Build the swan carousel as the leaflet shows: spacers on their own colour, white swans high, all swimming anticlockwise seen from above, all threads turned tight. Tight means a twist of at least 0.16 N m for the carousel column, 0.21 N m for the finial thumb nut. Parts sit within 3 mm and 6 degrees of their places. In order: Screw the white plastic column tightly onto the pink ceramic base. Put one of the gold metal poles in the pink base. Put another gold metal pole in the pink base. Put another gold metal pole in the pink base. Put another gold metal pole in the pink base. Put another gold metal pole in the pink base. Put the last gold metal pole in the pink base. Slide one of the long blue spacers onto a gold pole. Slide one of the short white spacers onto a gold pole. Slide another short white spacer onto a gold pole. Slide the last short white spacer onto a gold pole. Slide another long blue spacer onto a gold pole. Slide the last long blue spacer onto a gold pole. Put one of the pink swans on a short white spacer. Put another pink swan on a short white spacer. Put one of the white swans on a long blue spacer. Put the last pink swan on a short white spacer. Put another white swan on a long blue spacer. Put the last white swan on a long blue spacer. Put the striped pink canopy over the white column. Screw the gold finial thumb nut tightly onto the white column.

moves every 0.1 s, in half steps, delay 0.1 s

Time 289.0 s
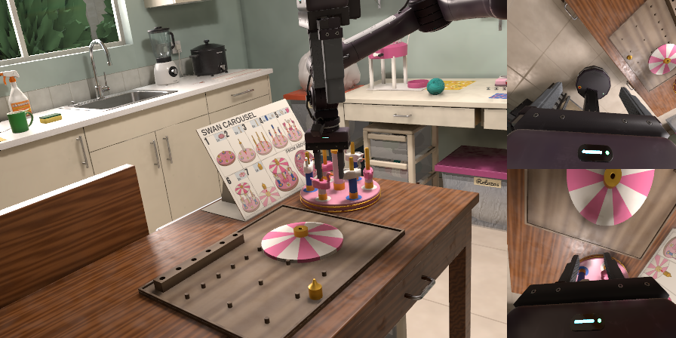C518 R541612565499600500405499530046e607513556 L523529410500600500499500600110e568453349

R569464579501494498500
R567466578500494500500
R567470578500494500500
R565476577500494500500
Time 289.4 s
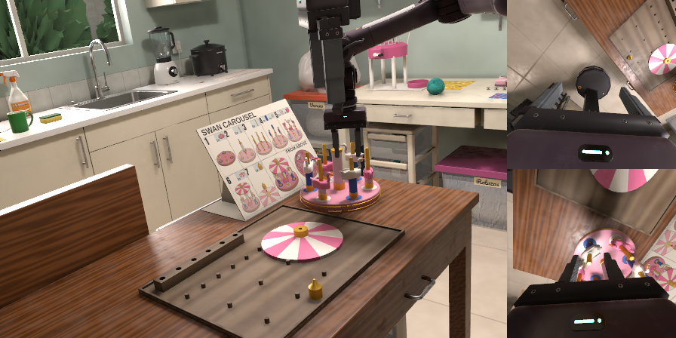C518 R556605583500600500403500525046e621510560 L523529410500600500499500600110e568453349

R565482573500494500500
R554488562500494500500
R543494548501496498500
R527500529
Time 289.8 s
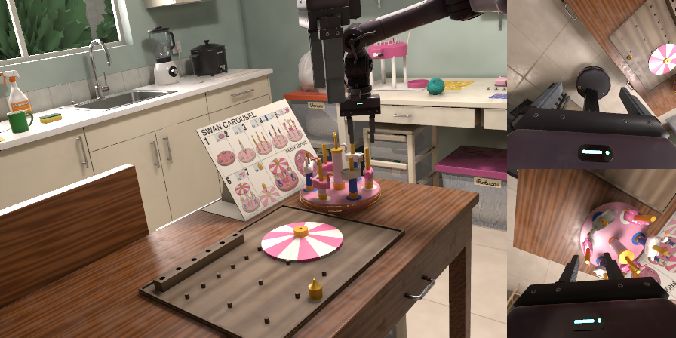C518 R569602598500600499402500521046e628510561 L523529410500600500499500600110e568453349

R512504512502498501500
R506508502
R505512498
hold
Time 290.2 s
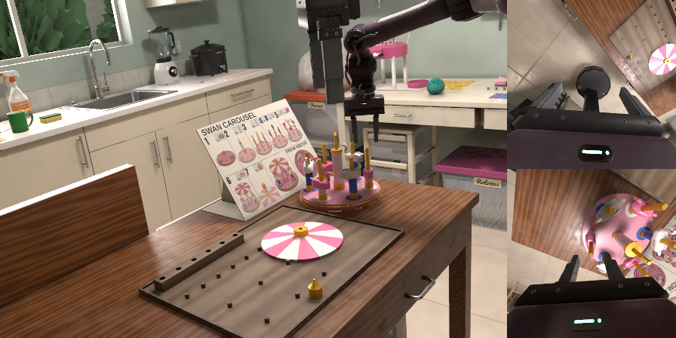C518 R572604602500600500402500520046e629510561 L523529410500600500499500600110e568453349

hold
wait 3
R500498496
hold
hold
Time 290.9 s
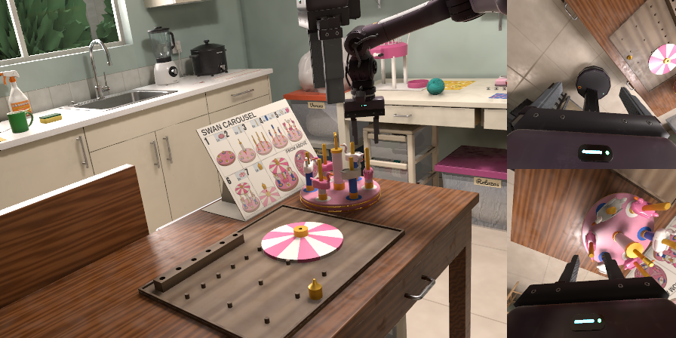C518 R572604601500600500402500520046e629510561 L523529410500600500499500600110e568453349

hold
R503506497
R503516497
R502534496
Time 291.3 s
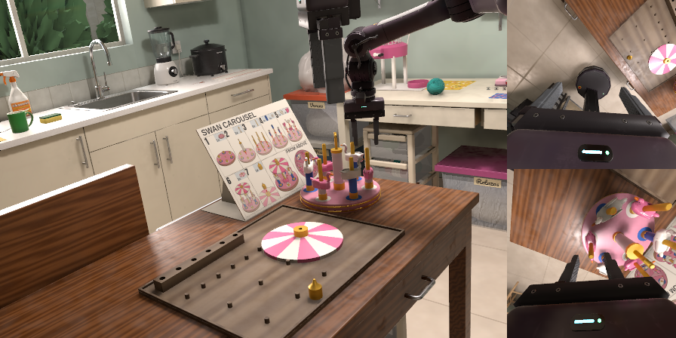C518 R572606601500600500402500520046e629511561 L523529410500600500499500600110e568453349

R502552496
R503560499e466514499
R501560498500500500500
R502554496
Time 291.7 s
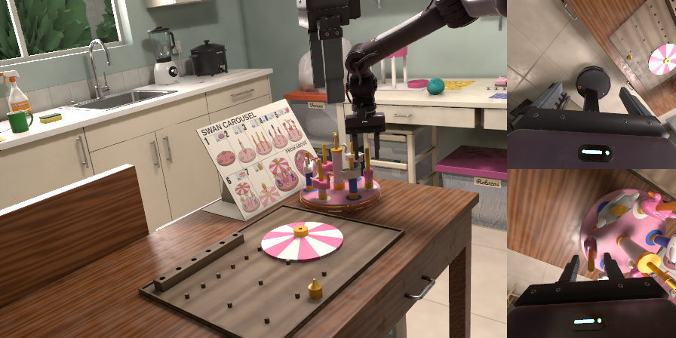C518 R571619601500600500402500520046e623514560 L523529410500600500499500600110e568453349

R503546497
R503528497
R502512496
hold
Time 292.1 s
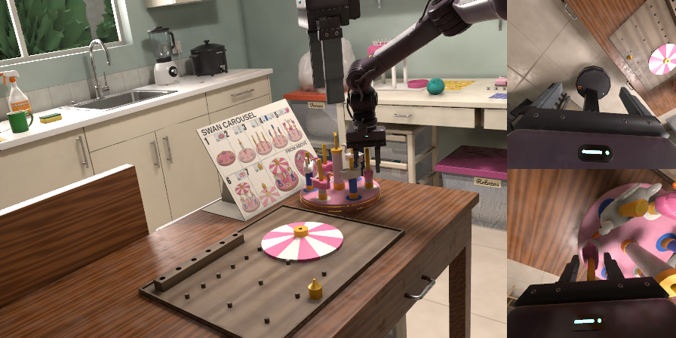C518 R572627601500600500402500520046e620517559 L523529410500600500499500600110e568453349

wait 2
R503498499500500500460
R503498499500500500460
R502498496500500500460
hold
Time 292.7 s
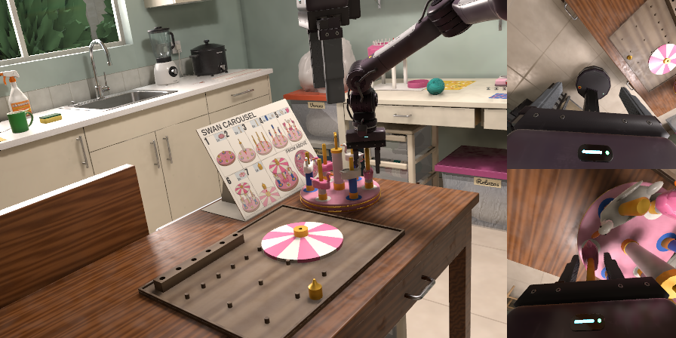C518 R572627601500600500402500520046e620517559 L523529410500600500499500600110e568453349

R502496496500500500461
hold
hold
hold
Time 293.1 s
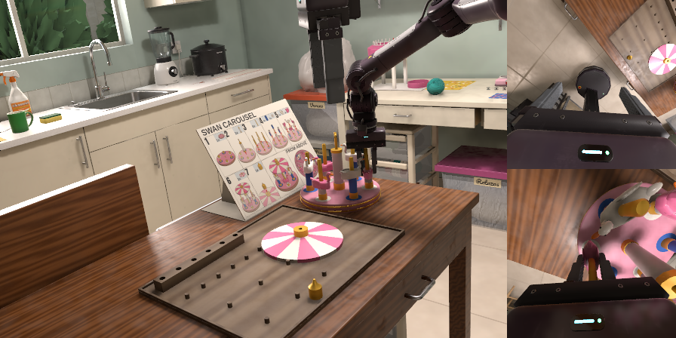C518 R572627601500600500402500520027e620517559 L523529410500600500499500600110e568453349

hold
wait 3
R503494499
R503492497
R503494497502502501500
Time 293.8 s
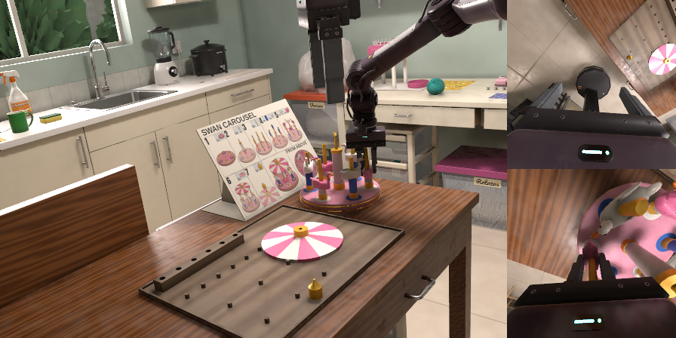C518 R572627601500600500402500520027e620517559 L523529410500600500499500600110e568453349

R503496497502504501500
R503498497500504500500
R502500496
R501502498
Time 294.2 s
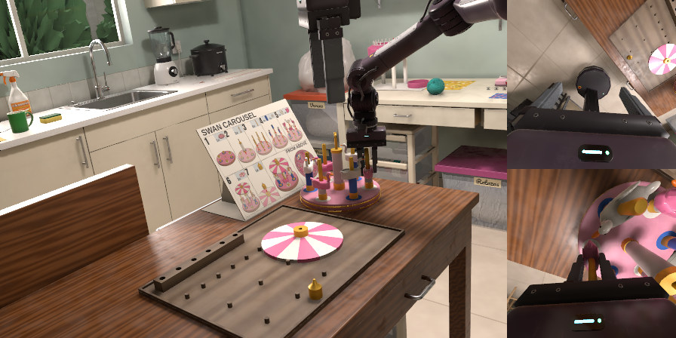C518 R572627601500600500402500522027e620517559 L523529410500600500499500600110e568453349

hold
hold
hold
R502498496500500500519
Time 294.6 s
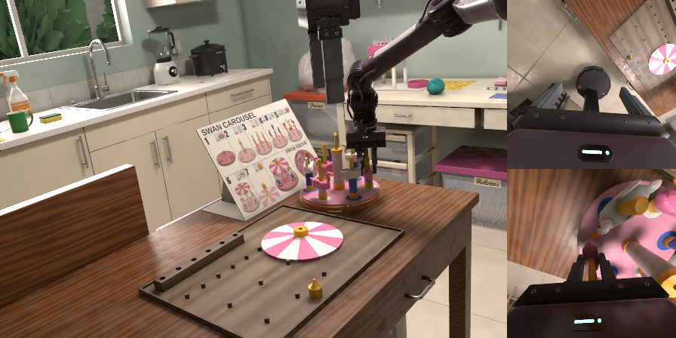C518 R572627601500600500402500522027e620517559 L523529410500600500499500600110e568453349

R502498496
hold
hold
hold
hold
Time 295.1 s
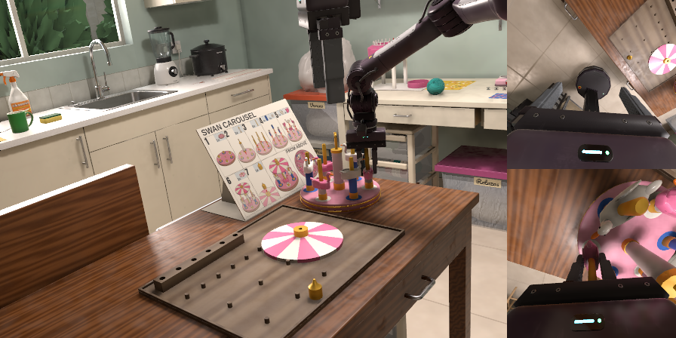C518 R572627601500600500402500522036e620517559 L523529410500600500499500600110e568453349

hold
hold
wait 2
R503478497500500500510
R503456497
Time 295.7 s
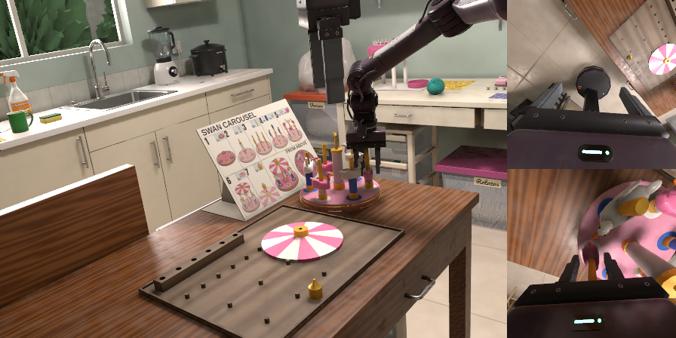C518 R572627601500600500402500522046e620517559 L523529410500600500499500600110e568453349

R501442498
R498436495500498500500
R486432481500492500500
R476432464500486500500
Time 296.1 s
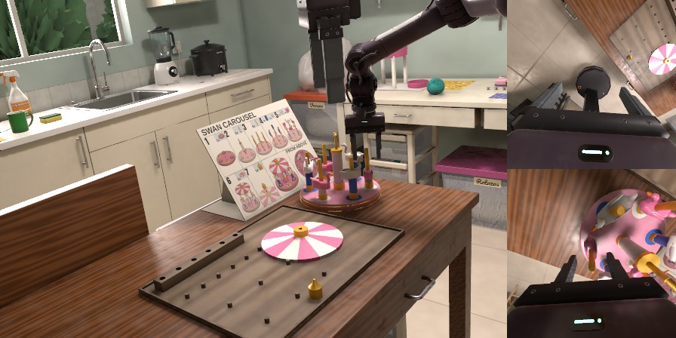C518 R571614600500600500402500521056e625513560 L523529410500600500499500600110e568453349

R460440446500476500500
R446450432501470498500
R440466425500466500500
R439480422500464500500e460490496
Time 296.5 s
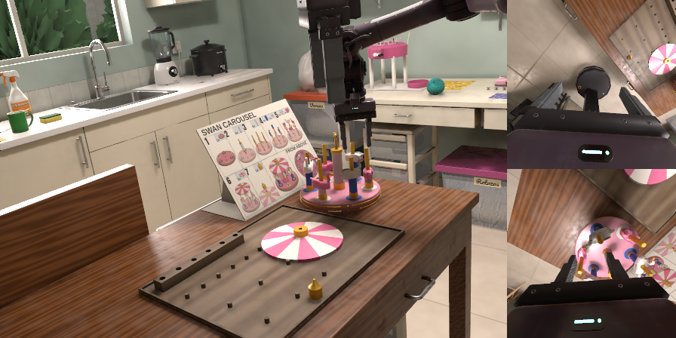C518 R561602588500600500400500501056e626510561 L523529410500600500499500600110e568453349

R440494421500466500500e450490494
R439504422500466500500
R441516423500464500500
R439522422500464500500
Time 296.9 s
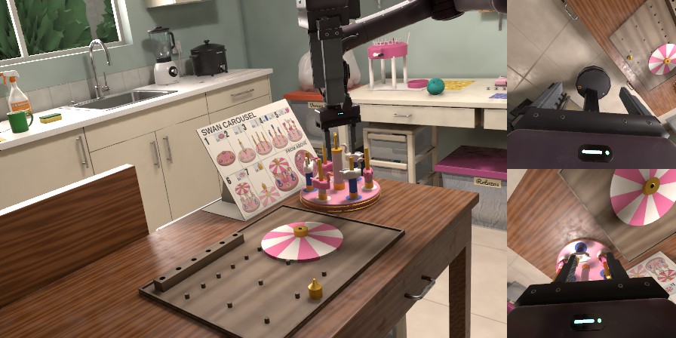C518 R547602571500600501403500474056e617508559 L523529410500600500499500600110e568452349

R441528423500466500500
R441534423500466500500
R441538423500466500500e422512465
R441538423499466502500
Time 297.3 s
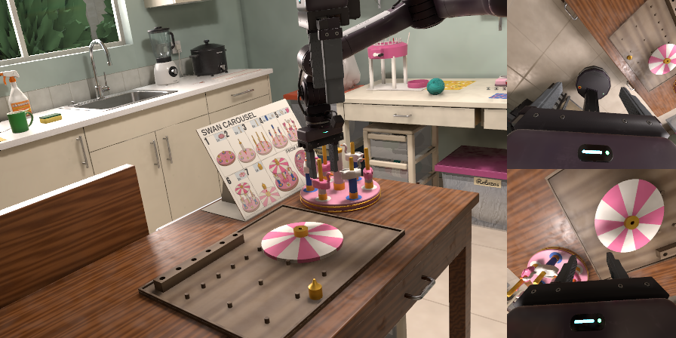C518 R533609554501600501414501449056e603511554 L523529410500600500499500600110e568452349

R441538423499466502500
R444540427500466500500
R453540437500470500500
R463536450500478500500
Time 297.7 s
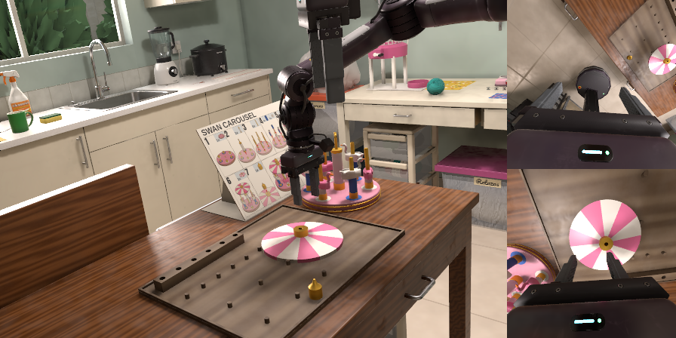C518 R519619538501600500431501428056e587515545 L523529410500600500499500600110e569453349

R476532468499486502500
R492530484
R500526496
R503518499
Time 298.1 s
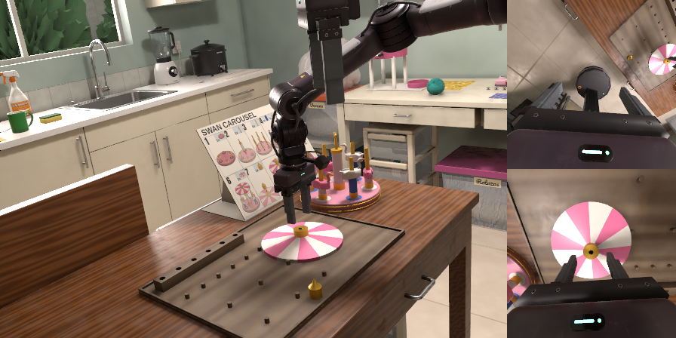C518 R515627533500600500437500422056e580519537 L523529410500600500499500600110e569453349

R503508499
hold
hold
hold
hold
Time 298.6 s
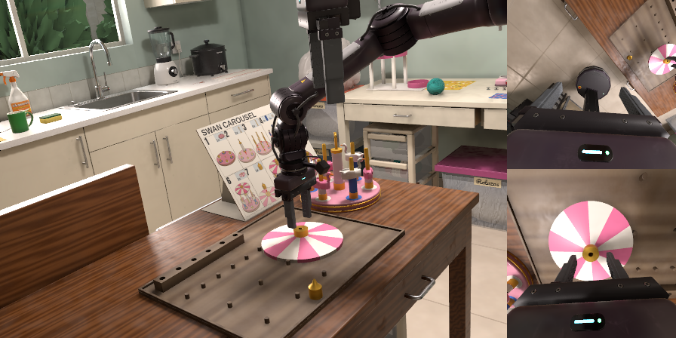C518 R515628533500600500437500422056e579521536 L523529410500600500499500600110e569453349

hold
R504498502
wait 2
R503498499500498500500
hold
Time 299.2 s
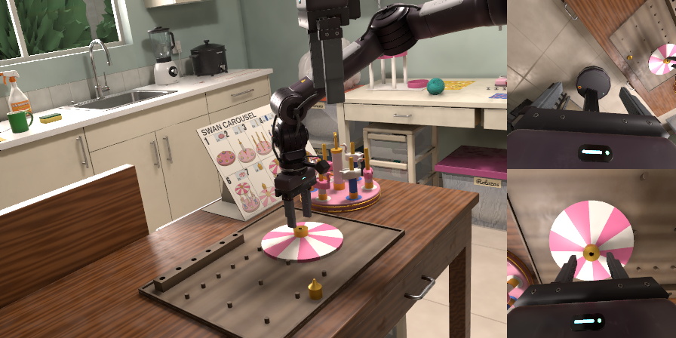C518 R515629533500600500437500422056e579521537 L523529410500600500499500600110e569453349

hold
R503506497
R503516497
R503526499
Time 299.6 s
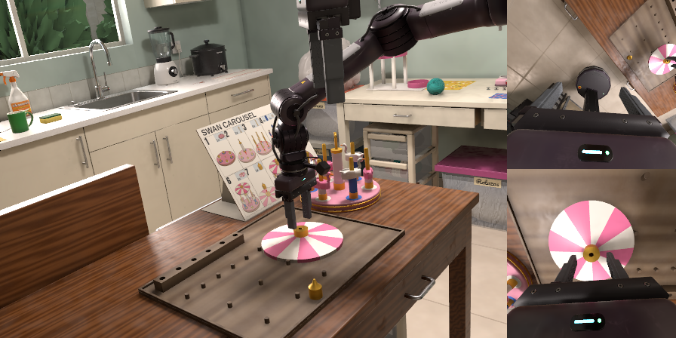C518 R515630533500600500438500422056e579521536 L523529410500600500499500600110e569453349

R503532499
R503526497
R501514498
hold
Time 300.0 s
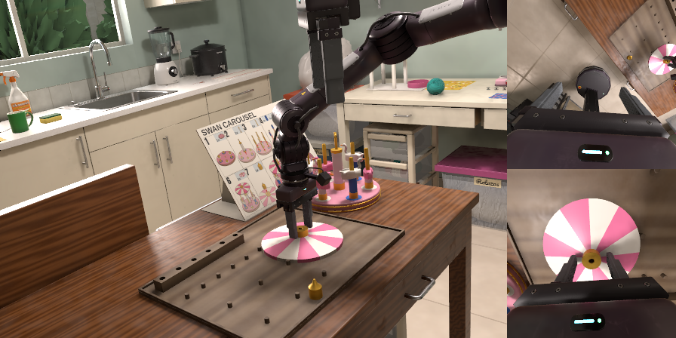C518 R515636533500600500438500422056e578525534 L523529410500600500499500600110e569453349

hold
R503496499
hold
R503498499500500500460
R503498499500500500460
R503498497502500501460
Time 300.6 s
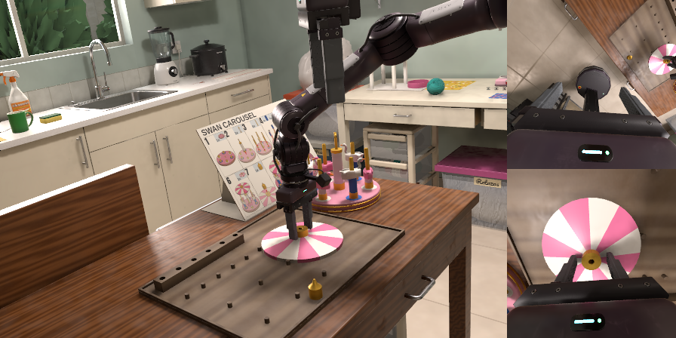C518 R515636533500600500438500422056e578526533 L523529410500600500499500600110e569453349

R503498499502500501460
R503496499500500500464
hold
hold
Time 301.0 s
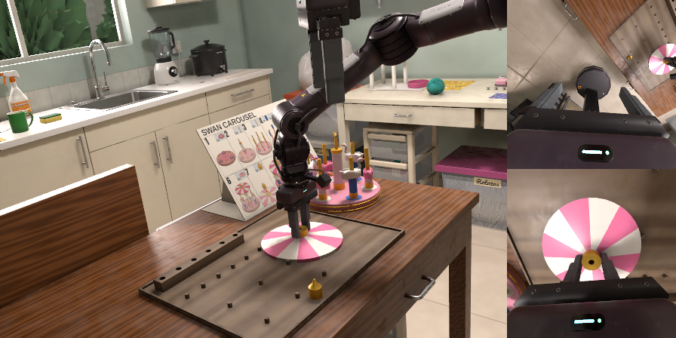C518 R515636533500600500438500422035e578526533 L523529410500600500499500600110e569453349

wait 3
R503484499
R503468499
R503448499
R506432502
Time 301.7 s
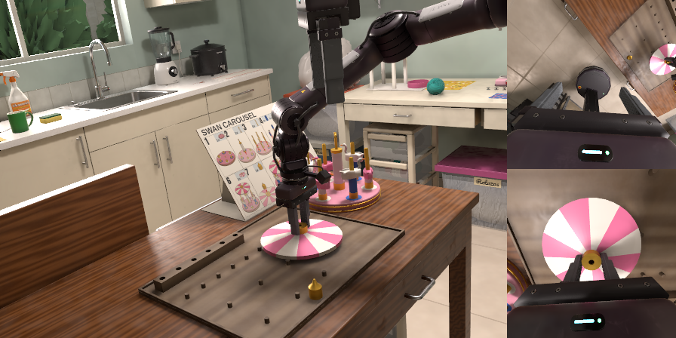C518 R515633533500600500438500422035e578524535 L523529410500600500499500600110e569453349

R511420515500498500500e514452523
R519416532500494500500
R529420554500488500500
R537426568500486500500
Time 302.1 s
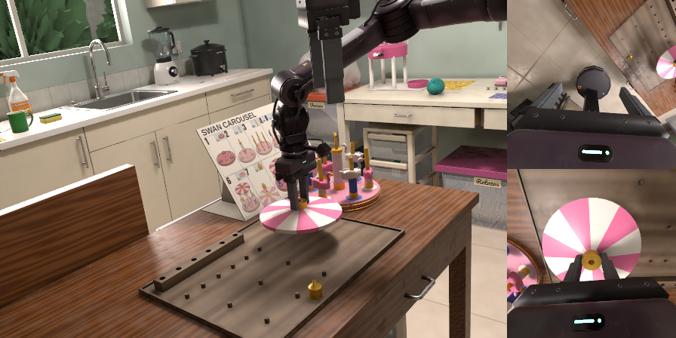C518 R517617537500600501439500420035e583514542 L523529410500600500499500600110e568453349

R540428575498486499500
R541430578499484497500
R541432578501484498500
R540430575502484501500
